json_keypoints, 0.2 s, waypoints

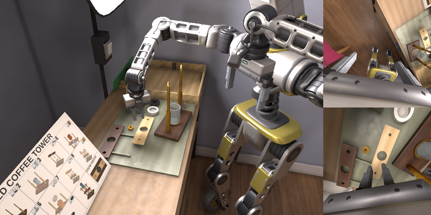R 447 -306 913, -1 0 -100, -99 16 1, 25. L 312 138 1247, 0 0 -100, 0 -100 0, 110. Base. Camera 816 555 1664, -40 -69 -60, -87 50 -1
{"right": {"points": [448.7, -306.5, 1033.1, 469.3, -309.8, 912.7, 424.6, -302.6, 913.4]}, "left": {"points": [312.2, 138.1, 1367.4, 312.3, 73.1, 1247.4, 312.2, 203.1, 1247.4]}, "base": [0.0, 0.0, 0.000]}

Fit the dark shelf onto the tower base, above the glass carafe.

{"right": {"points": [505.6, -302.0, 1013.1, 525.2, -311.7, 892.9, 484.2, -292.4, 893.2]}, "left": {"points": [312.6, 137.9, 1367.3, 312.7, 72.9, 1247.3, 312.6, 202.9, 1247.2]}, "base": [0.1, 0.0, 0.000]}
